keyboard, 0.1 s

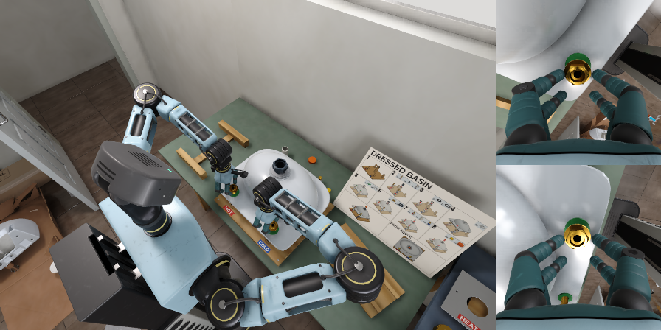R 12 849 355, 0 100 0, -59 0 -80, 37, tips 18 -27 131, 19 27 131, -19 26 131, -19 -26 131. L -140 850 512, 0 100 0, -30 0 -95, 38, tips 19 27 131, 19 -27 131, -19 -26 131, -19 26 131. Base. Camera 1013, -6 81 58, 100 7 0

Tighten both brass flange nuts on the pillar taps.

R> s4 q12 L> d1 s3 q12 x1
